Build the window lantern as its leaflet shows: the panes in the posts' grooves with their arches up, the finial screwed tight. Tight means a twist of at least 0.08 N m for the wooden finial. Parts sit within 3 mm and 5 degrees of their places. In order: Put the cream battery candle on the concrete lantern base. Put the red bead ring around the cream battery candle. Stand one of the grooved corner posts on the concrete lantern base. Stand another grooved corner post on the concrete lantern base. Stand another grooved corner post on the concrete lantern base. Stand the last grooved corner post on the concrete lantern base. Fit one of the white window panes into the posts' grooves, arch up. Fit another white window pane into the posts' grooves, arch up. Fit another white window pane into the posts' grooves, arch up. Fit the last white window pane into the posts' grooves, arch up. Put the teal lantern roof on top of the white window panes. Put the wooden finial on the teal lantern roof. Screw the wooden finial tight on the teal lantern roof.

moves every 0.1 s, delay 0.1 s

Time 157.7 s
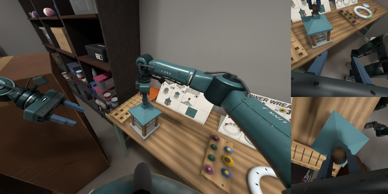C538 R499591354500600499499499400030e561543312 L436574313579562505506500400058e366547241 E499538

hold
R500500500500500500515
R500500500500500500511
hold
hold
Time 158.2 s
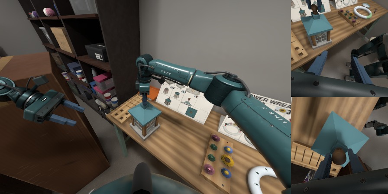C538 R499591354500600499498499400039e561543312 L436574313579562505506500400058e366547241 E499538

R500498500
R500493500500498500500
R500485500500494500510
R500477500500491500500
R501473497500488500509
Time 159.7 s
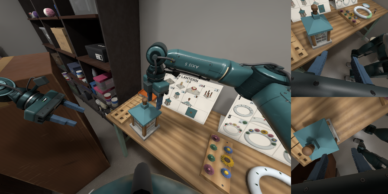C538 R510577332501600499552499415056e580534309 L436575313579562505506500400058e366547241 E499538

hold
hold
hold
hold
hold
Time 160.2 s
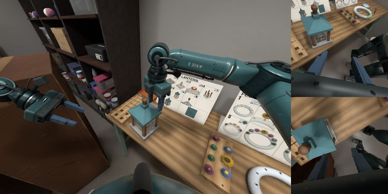C538 R511577329501600499555499417056e582533308 L436575313579562505506500400058e366547240 E499538

hold
hold
hold
hold
hold
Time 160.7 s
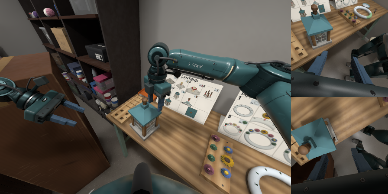C538 R511577329501600499555499417056e582533308 L436575313579562505506500400058e366547241 E499538

done
